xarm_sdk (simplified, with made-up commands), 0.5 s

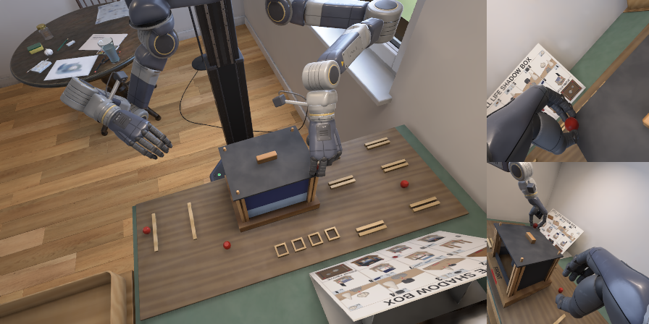R 409 -277 1157, 14 39 -91, 77 53 35, 32, tips 15 23 124, 21 70 126, 4 70 125, -13 71 122, -28 72 109. L 578 105 1085, 0 0 -100, -96 27 0, 20, tips 15 -28 124, 24 -63 125, 6 -63 125, -10 -43 56, -22 -42 51. Base. Camera 953 -127 1708, -59 7 -80, 27 95 -12
right.set_servo_cartesian([408.9, -276.7, 1156.7, 159.2, -13.2, 129.4])
right.set_gripper_position(282)
right.move_thumb(15.4, 23.4, 124.1)
right.move_index(21.2, 70.4, 125.6)
right.move_middle(4.0, 70.2, 125.4)
right.move_ring(-12.8, 70.8, 121.5)
right.move_little(-28.0, 72.3, 109.2)
left.set_servo_cartesian([578.3, 104.8, 1084.9, -179.8, 0.1, -105.4])
left.set_gripper_position(176)
left.move_thumb(15.0, -27.7, 123.9)
left.move_index(24.3, -62.5, 125.4)
left.move_middle(6.3, -62.8, 125.4)
left.move_ring(-10.4, -42.5, 55.9)
left.move_little(-21.9, -41.8, 51.1)
base.move(0.0, 0.0, 0.0)

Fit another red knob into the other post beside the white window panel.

right.set_servo_cartesian([408.8, -277.1, 1156.7, 159.2, -13.2, 129.4])
right.set_gripper_position(279)
right.move_thumb(15.5, 22.8, 124.2)
right.move_index(21.1, 70.4, 125.5)
right.move_middle(4.0, 69.4, 125.4)
right.move_ring(-12.8, 70.9, 121.5)
right.move_little(-27.9, 71.8, 109.2)
left.set_servo_cartesian([582.9, 144.5, 1129.7, -179.8, 0.1, -105.4])
left.set_gripper_position(333)
left.move_thumb(15.1, -20.5, 123.9)
left.move_index(24.2, -72.7, 125.3)
left.move_middle(6.3, -72.9, 125.3)
left.move_ring(-10.2, -40.2, 61.8)
left.move_little(-21.5, -40.0, 56.2)
base.move(-0.2, -0.2, 0.0)
